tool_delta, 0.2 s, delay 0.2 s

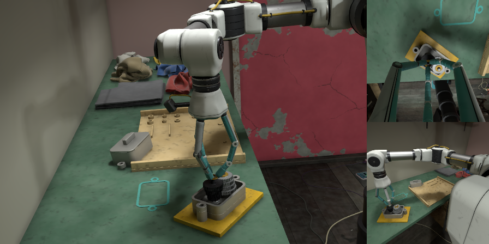R 28 497 927, 1 100 0, 53 0 85, 10, tips 0 -9 200, 10 6 200, -11 7 200. Base. Camera 608, -3 37 93, 100 8 0

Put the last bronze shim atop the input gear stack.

R500500515500500500490t500508497i490494496m510494496 B500500500
